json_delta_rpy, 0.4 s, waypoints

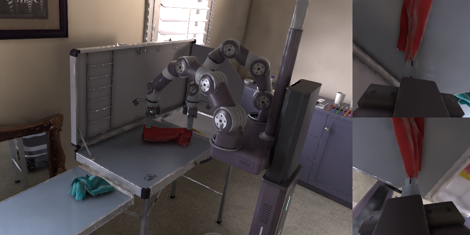R 398 -89 901, -1 0 -100, 64 -77 0, 2. L 569 56 898, 12 -4 -99, -64 76 -11, 2. Base. Camera -379 1268 1580, 50 -78 -37, -81 -57 11

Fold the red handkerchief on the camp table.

{"right": {"position": {"x": 2.4, "y": -3.3, "z": 17.1}, "rotation": {"roll": 0.3, "pitch": -0.7, "yaw": -0.5}, "grip": 0.04}, "left": {"position": {"x": 1.6, "y": -3.3, "z": 22.9}, "rotation": {"roll": -0.3, "pitch": -1.1, "yaw": -0.2}}}
